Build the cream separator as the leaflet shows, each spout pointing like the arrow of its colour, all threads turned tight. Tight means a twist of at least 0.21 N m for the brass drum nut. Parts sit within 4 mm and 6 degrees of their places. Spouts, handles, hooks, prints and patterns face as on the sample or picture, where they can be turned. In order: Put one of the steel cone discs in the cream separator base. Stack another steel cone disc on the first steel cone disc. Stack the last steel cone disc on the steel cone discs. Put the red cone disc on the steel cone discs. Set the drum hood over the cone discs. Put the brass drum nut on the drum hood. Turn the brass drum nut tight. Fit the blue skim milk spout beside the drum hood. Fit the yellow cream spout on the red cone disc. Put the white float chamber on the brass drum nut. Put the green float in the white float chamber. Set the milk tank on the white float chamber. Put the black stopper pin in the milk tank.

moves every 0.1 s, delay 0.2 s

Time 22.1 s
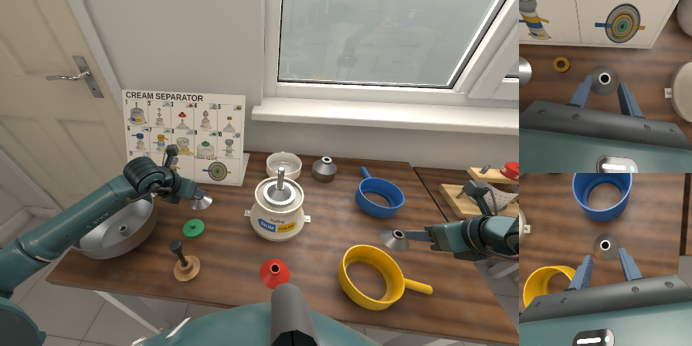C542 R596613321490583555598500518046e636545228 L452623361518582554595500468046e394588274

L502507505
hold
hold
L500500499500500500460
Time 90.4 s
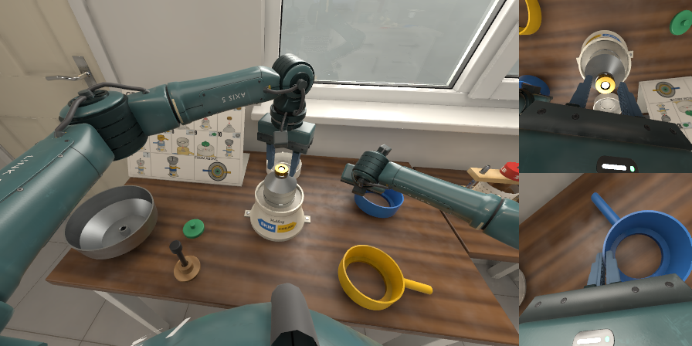C542 R580624371530580552587500450005e608567282 L514586346500600501403500525046e445540318

R496482497500499500500 L500499500501446500500
R485470491500493500500 L500498499501446500500
R475463484500487500500e513482495 L500498500501445499500
R470463480500482500500 L500498500501445499500
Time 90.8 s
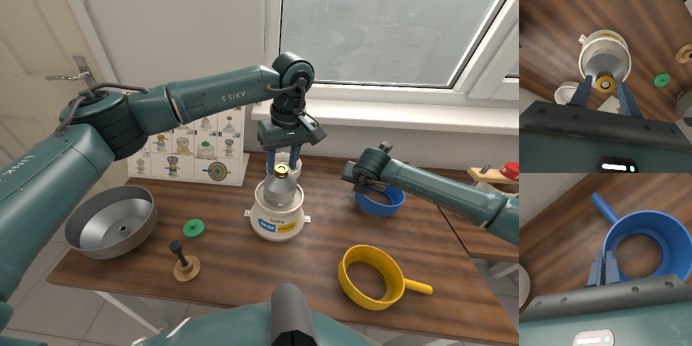C542 R579619369529580552587500451005e610564282 L514585346499600501414500449046e445540318

R468468479500480499500 L500499500500448500500
R468472481500480500500 L500499500500457500500
R469473482500480500500 L500498500501468500500
R471474484499480500500 L499493500501483500500
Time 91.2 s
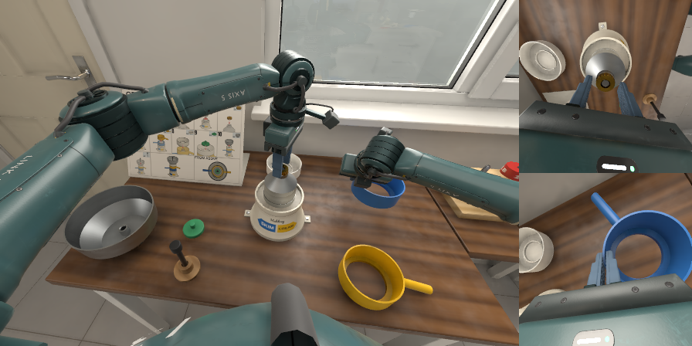C542 R566604361515580558597500476005e615558279 L514585346499600500473500404046e445540318

R471474485500480500500 L497487499500494499492
R473474486500480500500 L486488498500497499500
R474474487500480500500 L473495496501496498500
R474473489500480500500 L461505495501492496500
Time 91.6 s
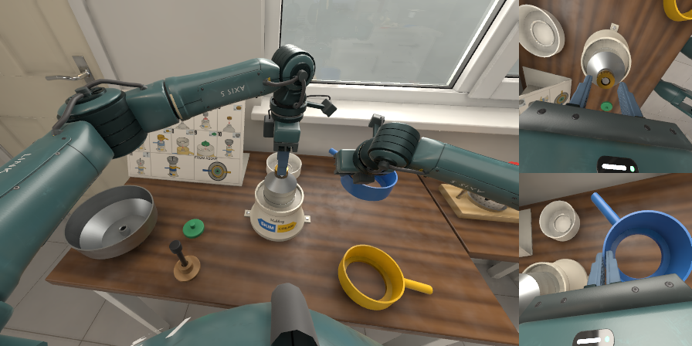C542 R554593354497580560600500504005e617553278 L513581346500600501496501400041e443539318

R473473490500480500500 L454514494501489494500
R473473490500480500500 L451520493502486493500
R472473490500480500500e497487506 L453523492502484493500
R470475489500480501500e494488508 L455526491502483493500
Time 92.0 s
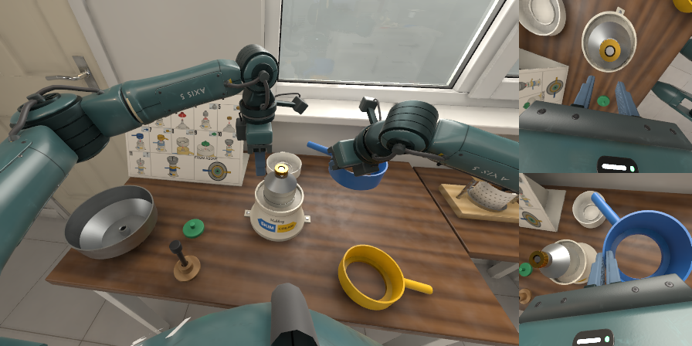C542 R543582349480580556594500533005e617549279 L496584344506600503509503400038e420543314

R467478488500480501500e492490510 L457528490502484493500
R463483487500480500500 L457527489502484492500
R461486486500480500500 L456525489502483492500
R456490485500480500500 L454523488502483492500
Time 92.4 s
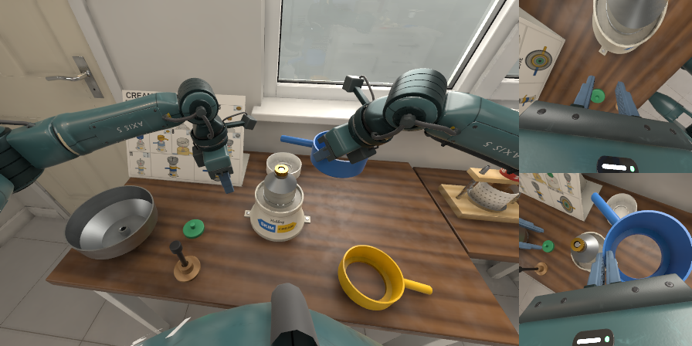C542 R530572344464580548580500559005e613544284 L477595340515598510533504406038e398551302

R454495484500481500500 L455523487502485493500
R457503485500483500500 L458526488502487494500
R465510487500487500500 L465529491502488495500
R480521492500492501500 L480527496501492496500
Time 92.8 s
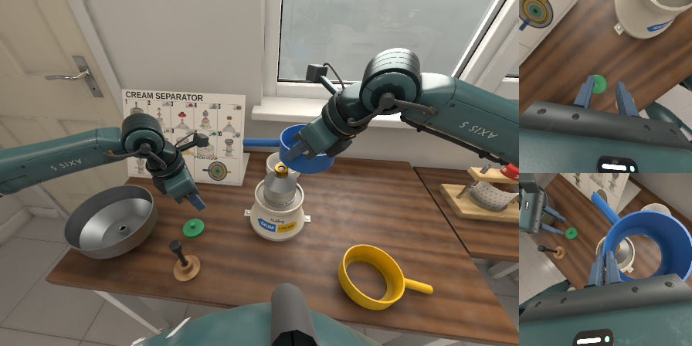C542 R511568337453581535560500580005e604544292 L458605334523596518555502416038e381552282

R493528498 L494520501500495498500
R500528500 L500511502
R501522500
R501512499 L500500500
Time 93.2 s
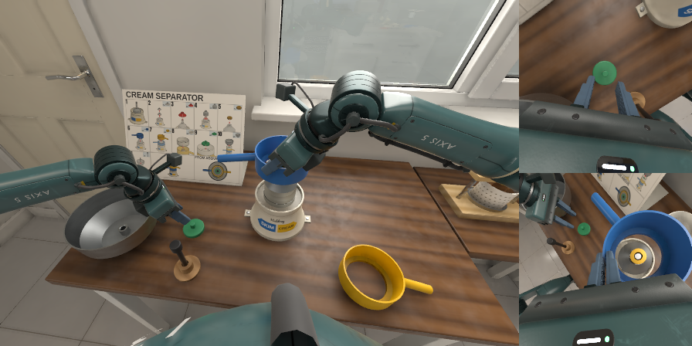C542 R504578334449580530552501586005e601550293 L451615333526594521564500423038e377554276

R501504500501500499500
hold
hold
R500506500500499500500
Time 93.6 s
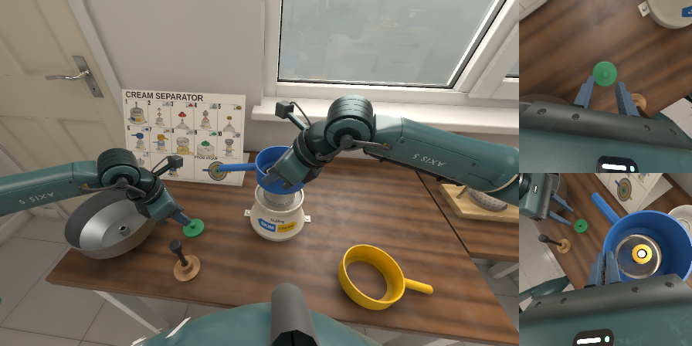C542 R504582334449580531552500586005e602552292 L451615333525594521564500423038e377554277

R501514499499498501500
R501524499
R501529500
R500527500e500510497
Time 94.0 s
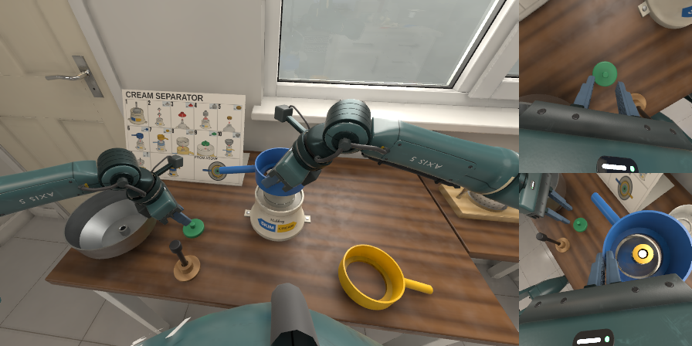C542 R504586334448580529550501586005e602555291 L451615333525594521564500423038e378554277

R500519500
R500513500
R501510500
R500506500
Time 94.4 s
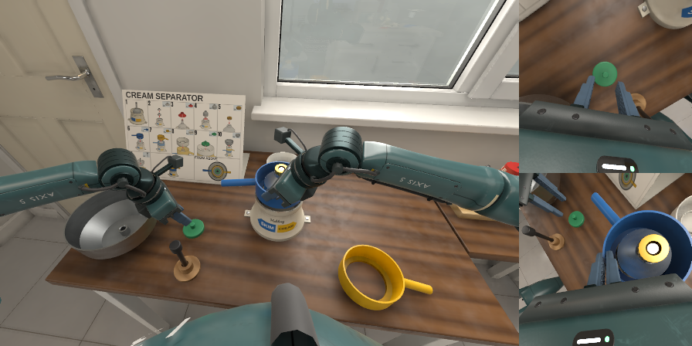C542 R504597334448580529550501587005e602559290 L451616333525594521564500423038e378554277

hold
R500500500
hold
R500500500500500500510
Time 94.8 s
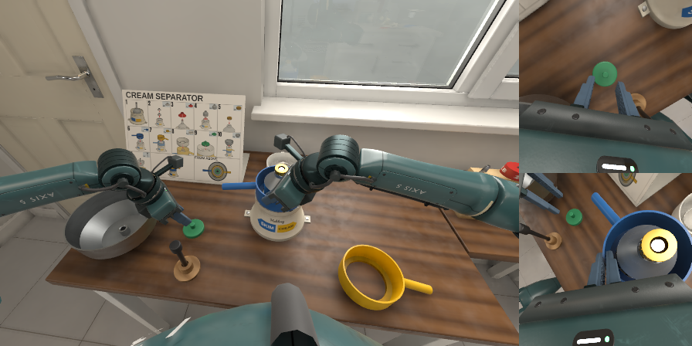C542 R504599334448580529550501586005e602560290 L451616333525594521564500423038e378554277

hold
hold
hold
R501499499
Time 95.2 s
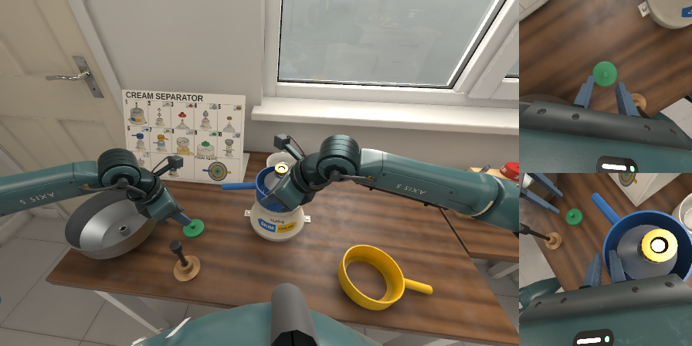C542 R504599334448580529550501586015e602560290 L451616333525594521564500423038e378554277

R504494497
R508488496
R511483493
R515481491499500500511
R524485487
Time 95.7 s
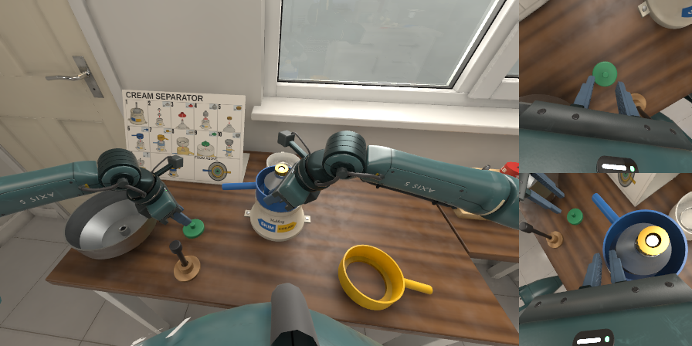C542 R507594332448580529550501586015e605558288 L451616333525594521564500423038e378554277

R532492483498501499500
R539501482497503498500
R540509484497505497500
R534519495497508497500
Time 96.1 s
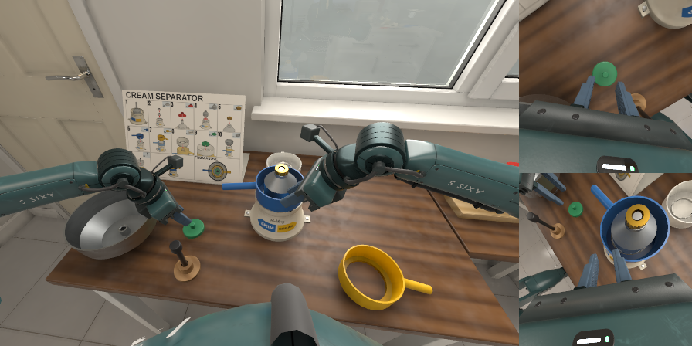C542 R520591326450582528552502585026e616555280 L451616333526594521564500423038e378554277

R527525505496510496500
R532524503497510496500
R540518493499509497500e521495469
R546512483500507499500
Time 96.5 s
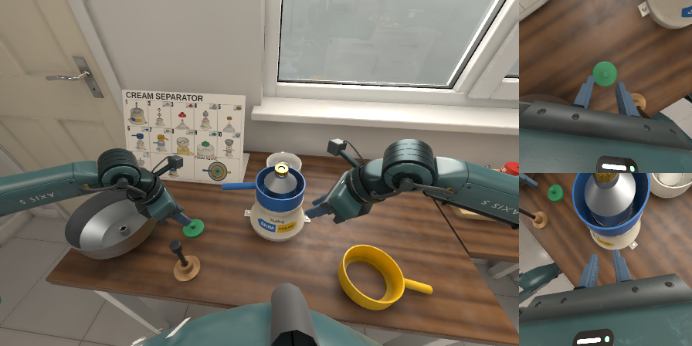C542 R534599326458585531563503578026e622556271 L451616333526594521564500423038e378554276

R548507478501506499500
R548505476501505499500
R548504475500504499500
R547503475500503499500
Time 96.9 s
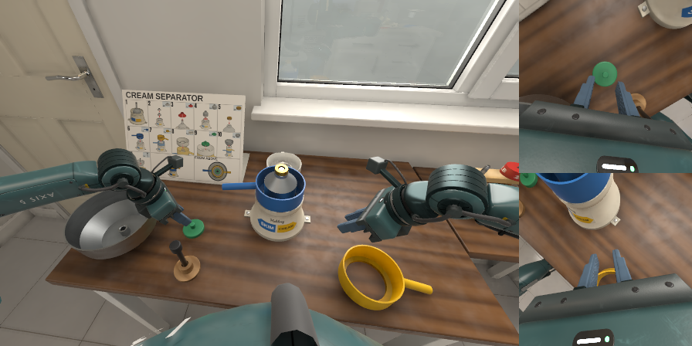C542 R554603318462586535570501571026e633552250 L451616333526594521564500423038e378554277

R546504476500503499500
R543509479500503499500
R537515485500503500500
R522518493500503500500
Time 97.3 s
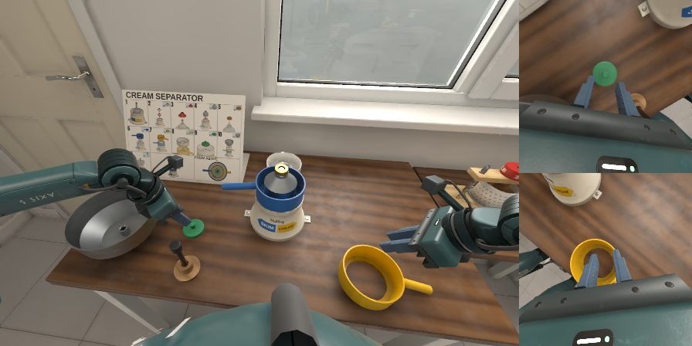C542 R573606308465586537573500568026e637544228 L451616333526594521564500423038e378554277

R508516500
R501510503
hold
hold
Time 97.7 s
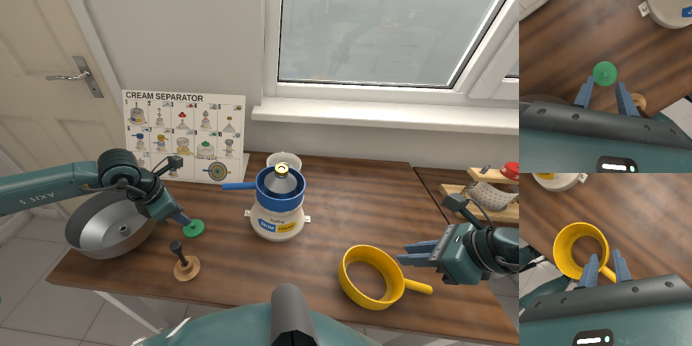C542 R579612306466586538575501566026e636543224 L451616333525594521564500423038e378554277

hold
hold
hold
R499499500
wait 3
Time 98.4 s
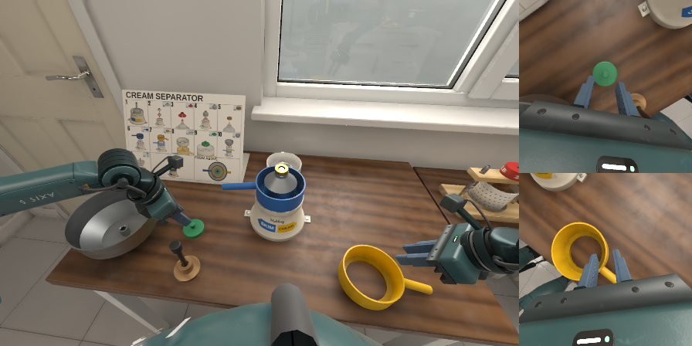C542 R579612307466586538575500566026e636543225 L451616333525594521564500423038e378554277

R498507503500501499500
R496515506
R493523510
R492526511
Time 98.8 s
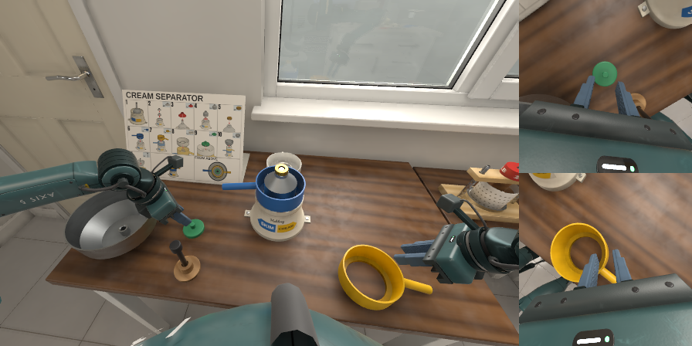C542 R578615308467586539576500565026e637544227 L451616333525594521564500423038e378554277

R493522509
R495514506
R497507503
hold
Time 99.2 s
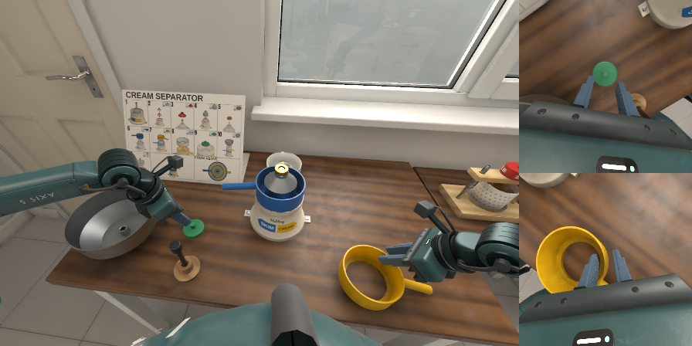C542 R575623312467586538576500565026e636550234 L451616333525594521564500423038e378554277

hold
R500500499500500500474
hold
R500500500
hold
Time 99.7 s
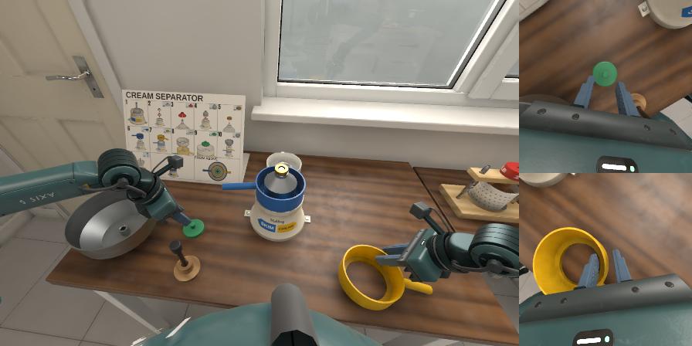C542 R575624312467586539576500565021e636550235 L451616333525594521564500423038e378554277

hold
hold
R500498500
R499491501
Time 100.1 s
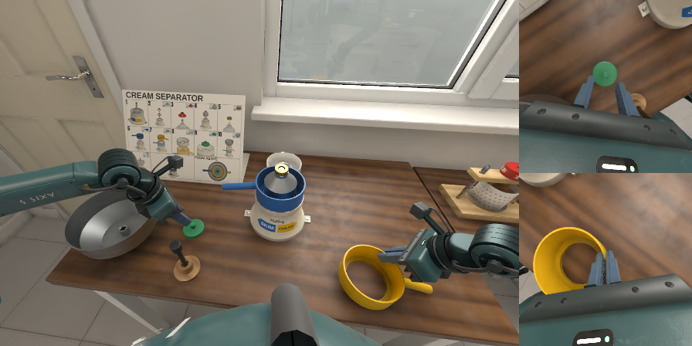C542 R575624312467586539576500565005e636550235 L451616333525594521564500423038e378554277

R498482503
R492469508
R486458513
R480454519500499500500e498496522
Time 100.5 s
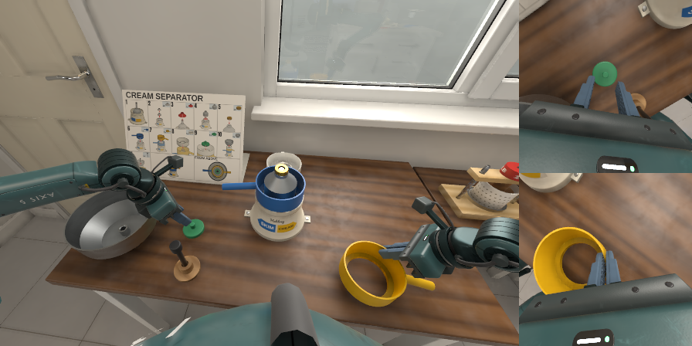C542 R573617313467586539576500565005e636549235 L451616333525594521564500423038e377554277

R477455523
R475456524500499500500
R474456524500499501500
R475456524500498501500
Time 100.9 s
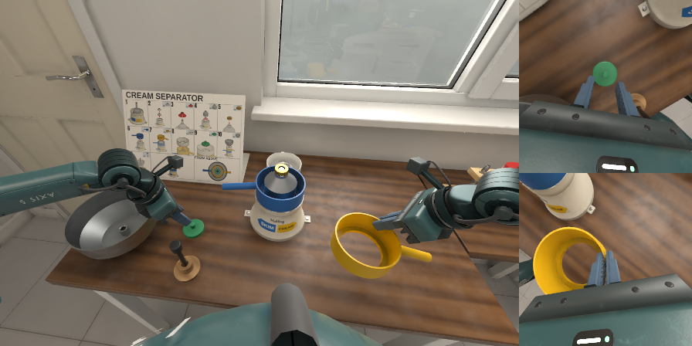C542 R564598322467586538575499566005e634548246 L451616333525594521564500423038e378554277

R474456524
R473457525500499500500
R472460526500498500500
R468467530
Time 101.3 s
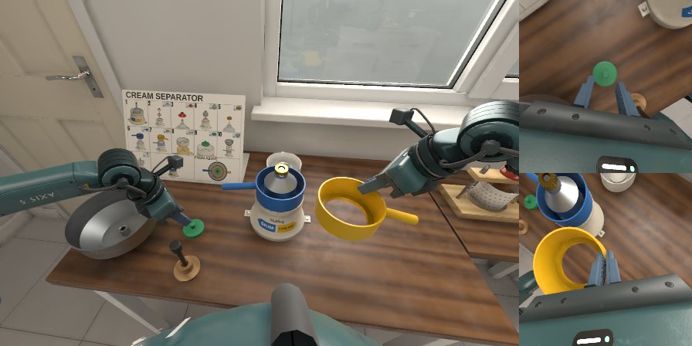C542 R553579332466586537573500568005e628546263 L451616333525594521564500423038e377554277

R464475533
R461485535500499500500e467490542
R460493536e464492537
R462501534501499500500e464497533
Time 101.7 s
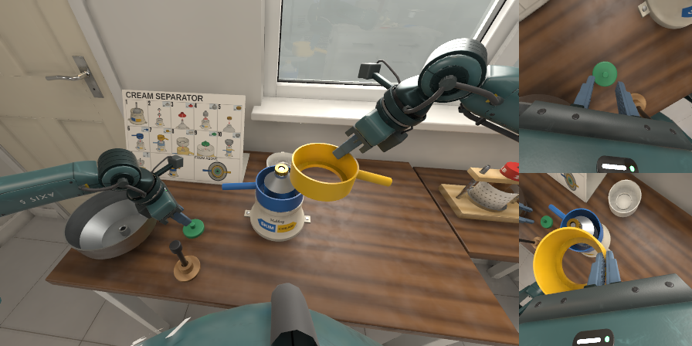C542 R538568346465587536572500569005e615541282 L451616333525594521564500423038e378554277

R466508530501499501500e467502527
R478517520e481506514
R491524509
R499525502
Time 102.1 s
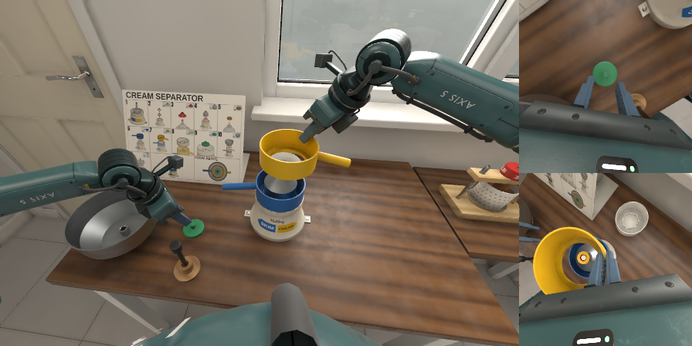C542 R524571357465586536571500570005e602541293 L451616333525594521564500423038e378554277

R500521500500500500500
R500512500
hold
hold
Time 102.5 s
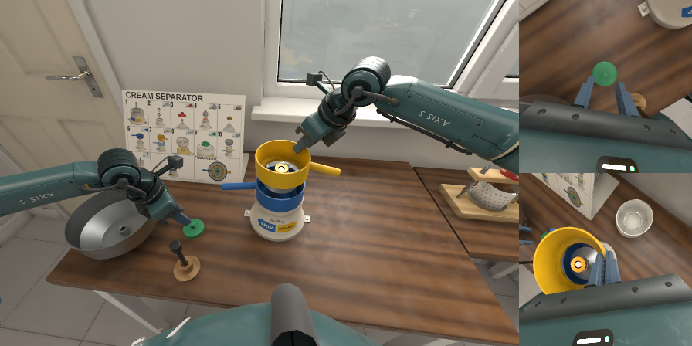C542 R523579358465586536571500570005e602545293 L451616333525594521564500423038e378554277

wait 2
R500504499499499500500
R500509499499499501500
R500514500
R500515500
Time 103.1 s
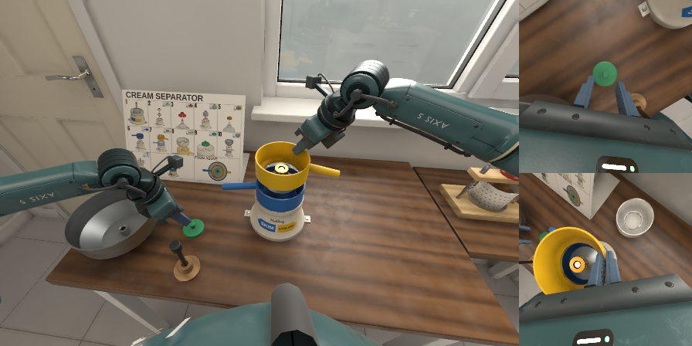C542 R523581358464586535571500571005e602546293 L451616333525594521564500423038e378554277

R500514500
R500512500
R501508500
hold
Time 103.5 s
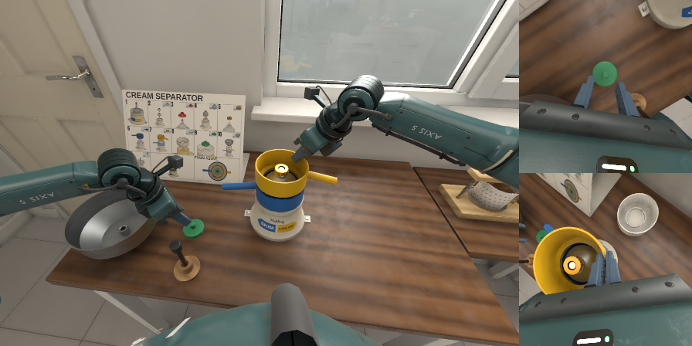C542 R523587358464586535570501571005e602549292 L451616333525594521564500423038e378554277

hold
R500502500499500499510
hold
R500502500500500500500
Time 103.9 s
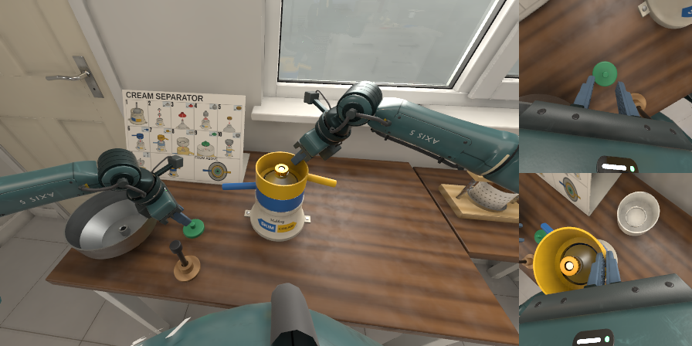C542 R523587358463586535570501571005e602549292 L451616333525594521564500423038e378554277

hold
R502496498
R504489496
R508482493
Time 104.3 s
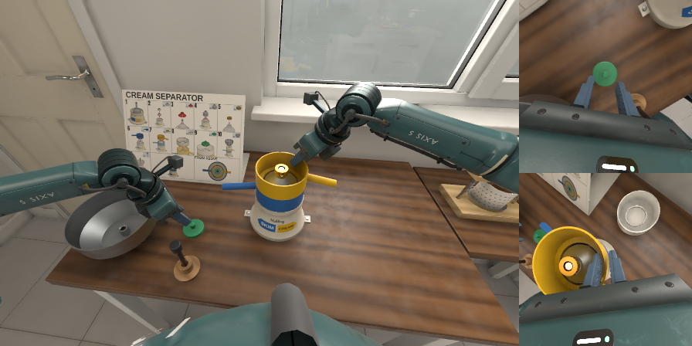C542 R523588358464586535570501571015e602549292 L451616333525594521564500423038e377554277

R510477491
R514480500500501500511
R517490516500504500500
R519505531500509500500
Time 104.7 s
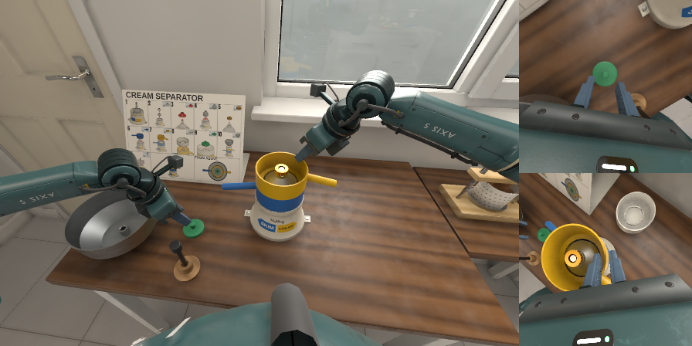C542 R527580355464586536571500571015e606546290 L451616333525594521564500423038e378554277

R518518540501513500500
R515530542502516500500
R510539539502518501500
R507543536502519501500
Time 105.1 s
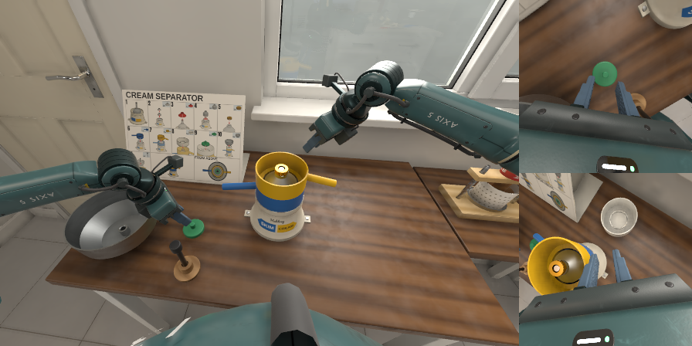C542 R535583369469586541580500560026e602548293 L451616333525594521564500423038e378554277

R506543536502519500500
R506542536502518500500
R505541535502516500500
R503536529502512500500
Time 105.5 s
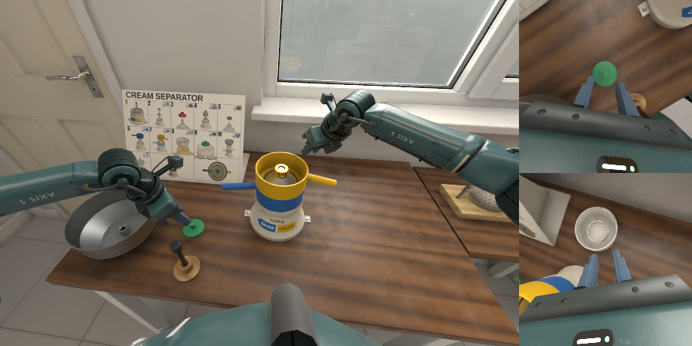C542 R538601385480585549593500537026e592555297 L451616333525594521564500423038e377554277

R500526520501508500500
R499515511501505500500
hold
hold
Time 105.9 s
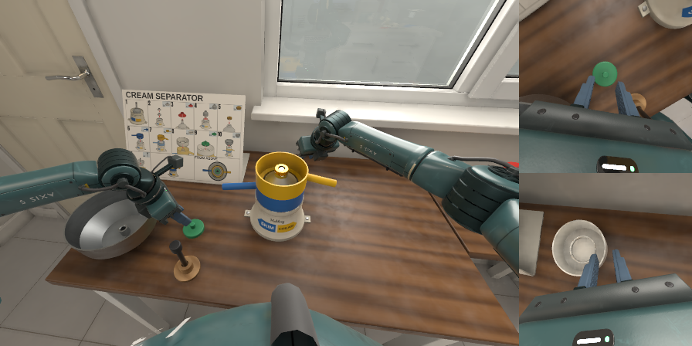C542 R539614395488584553598500522026e581560300 L451616333525594521564500423038e378554277

R500500500
hold
R499503502
R498508506
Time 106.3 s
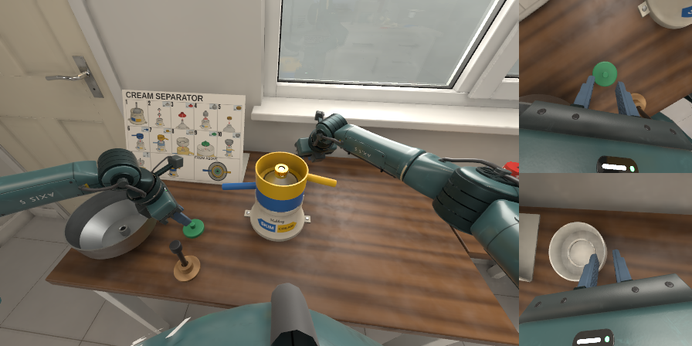C542 R538615396489584554598500521026e581560300 L451616333525594521564500423038e378554277

R496516511
R495522516501499500500
R496522515
R497516511
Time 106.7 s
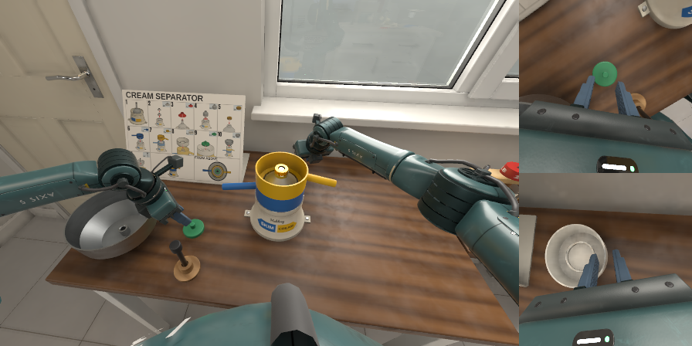C542 R537621400488583554598500521026e572562302 L451616333525594521564500423038e378554277

R498509506
hold
hold
hold
